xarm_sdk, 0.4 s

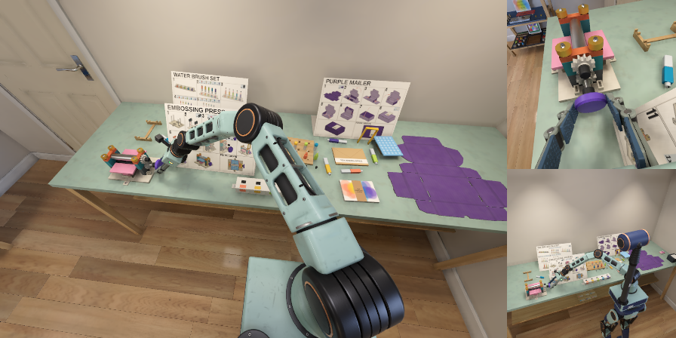R 491 629 59, 8 70 -71, 99 -1 10, 56. Base. Head 6 53. Camera -6 143 754, 60 6 -80, 11 -99 0
arm.set_servo_cartesian([491.3, 629.5, 59.4, 171.7, -44.2, 95.3])
arm.set_gripper_position(347)
base.move(0.0, 0.0, 0.0)
head.move(6.1, 53.1)

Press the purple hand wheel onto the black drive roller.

arm.set_servo_cartesian([490.5, 640.4, 59.7, 171.7, -44.2, 95.3])
arm.set_gripper_position(295)
